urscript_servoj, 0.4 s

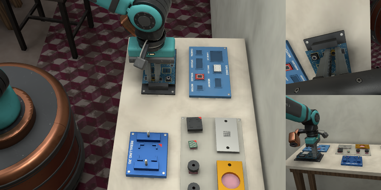R joints -14 2 111 0 67 -101, 641 142 33, 0 0 -100, -91 -42 0, 10. Camera 990 -457 799, -34 54 -77, 87 49 -5
servoj([-0.2413, 0.0432, 1.9288, -0.0007, 1.1628, -1.7609])
rq_move(233)

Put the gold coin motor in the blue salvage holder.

servoj([-0.2410, 0.0353, 1.9083, 0.0010, 1.1927, -1.7623])
rq_move(254)
